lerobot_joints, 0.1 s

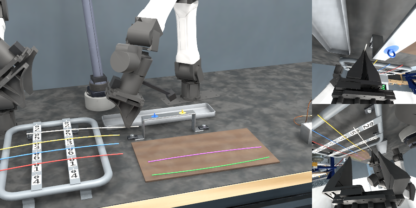R joints -6 -35 126 82 51 -73, 198 -241 993, 16 61 -78, -94 34 7, 75. L joints 53 6 118 36 72 -42, 243 18 886, -6 -44 -90, 99 -13 0, 1. Camera 1214 -282 1377, -86 34 -39, 37 93 -2
{"right_j1.pos": -6.3, "right_j2.pos": -34.7, "right_j3.pos": 126.0, "right_j4.pos": 81.9, "right_j5.pos": 51.3, "right_j6.pos": -72.8, "right_grip.pos": 100, "left_j1.pos": 52.6, "left_j2.pos": 6.3, "left_j3.pos": 118.3, "left_j4.pos": 36.1, "left_j5.pos": 71.8, "left_j6.pos": -42.0, "left_grip.pos": 1}

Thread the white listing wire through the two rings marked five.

{"right_j1.pos": -6.3, "right_j2.pos": -34.7, "right_j3.pos": 126.0, "right_j4.pos": 81.9, "right_j5.pos": 51.3, "right_j6.pos": -72.8, "right_grip.pos": 100, "left_j1.pos": 56.9, "left_j2.pos": 11.2, "left_j3.pos": 111.5, "left_j4.pos": 37.1, "left_j5.pos": 73.4, "left_j6.pos": -38.0, "left_grip.pos": 0}
